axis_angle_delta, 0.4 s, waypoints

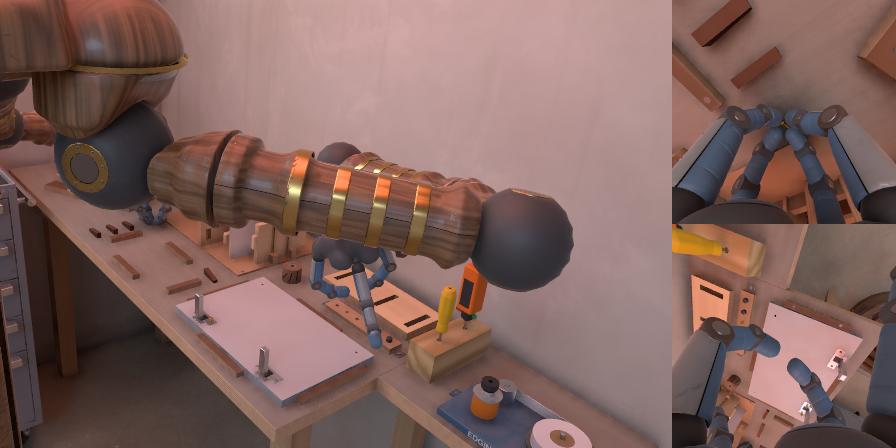R 565 -176 217, 31 4 -95, -85 47 -25, 19, tips 0 -20 163, 144 0 160, 0 19 163, -143 0 160. L 589 690 19, 0 0 -100, -21 98 0, 12, tips 0 16 179, 16 0 179, -1 -16 179, -16 0 179. Base. Camera -194 -890 822, 63 66 -41, 75 -66 10

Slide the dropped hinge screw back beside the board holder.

right gripper: 1.9; thumb: 0.0 -0.1 0.0; index: 0.3 0.0 -0.3; middle: 0.0 0.0 0.0; ring: -0.4 0.0 -0.4
left position: -0.1 -0.8 0.0; rotation: 0.00 0.01 -1.00 9.6; gripper: 1.2; thumb: 0.0 0.0 0.1; index: 0.0 0.0 0.0; middle: 0.0 0.0 0.0; ring: 0.1 -0.1 0.0
base: 0.0 0.0 0.0
